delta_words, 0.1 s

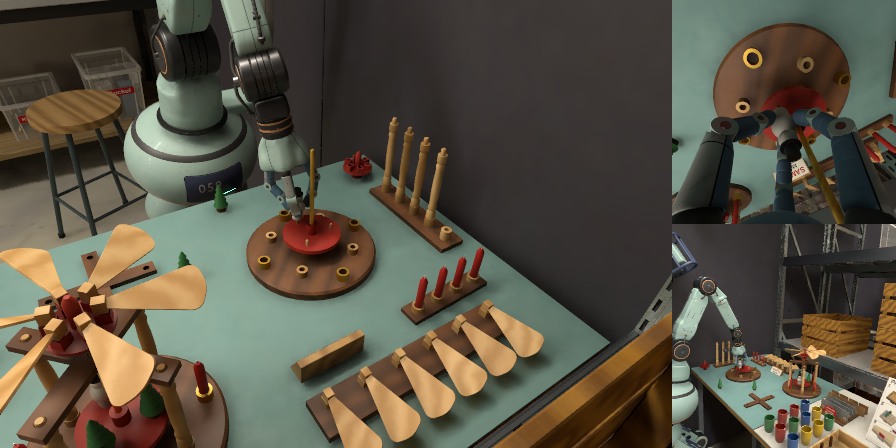R -54 533 731, 22 97 -8, 88 -23 -42, 23, tips 0 -19 146, 17 10 146, -18 11 146. Base. Camera 1432, 2 62 78, 100 -4 0

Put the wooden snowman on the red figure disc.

R down 5 away 1 tipaway 0 close 15t500508497i490494495m509495496 B500500500
